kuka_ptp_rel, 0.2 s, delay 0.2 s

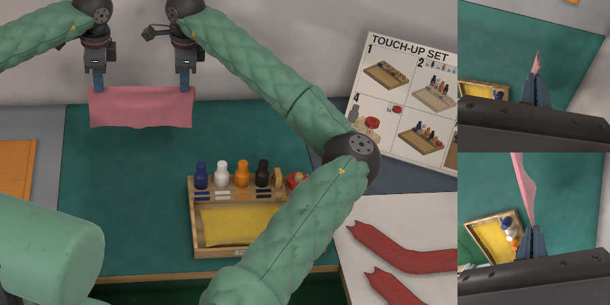R joints 92 44 -77 86 -90 104 134, 880 -290 1071, 1 0 -100, 100 -3 1, 2. L joints 97 13 -84 73 -86 99 -31, 887 -90 1072, 0 0 -100, 100 -3 0, 2. Torso joints 583. Base. Camera -585 -182 2127, 75 -11 -65, -11 -99 5

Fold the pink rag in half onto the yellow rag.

R: PTP_REL {A1 -0.57, A2 4.48, A3 0.94, A4 3.57, A5 0.27, A6 0.56, A7 -0.90}
R: GRIP(3.6)
L: PTP_REL {A1 0.08, A2 -2.18, A3 0.11, A4 1.78, A5 0.33, A6 -0.28, A7 4.43}
L: GRIP(3.5)
SET_torso({t1 3.0})
